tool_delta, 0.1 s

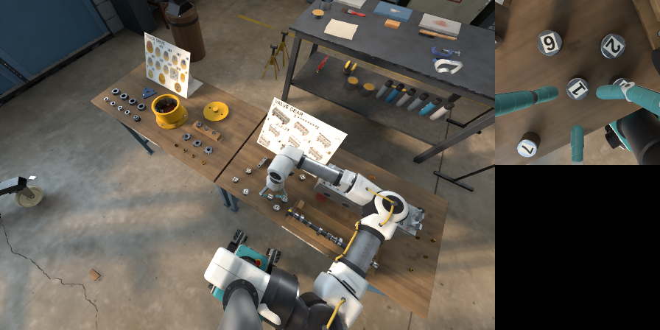R 120 923 296, 0 100 0, -5 0 -100, 50, tips 0 -32 199, 27 16 199, -27 15 199. Base. Camera 1012, 0 90 44, 100 0 0

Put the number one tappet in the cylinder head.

R500501512500500500501t500501500i500500500m500500500
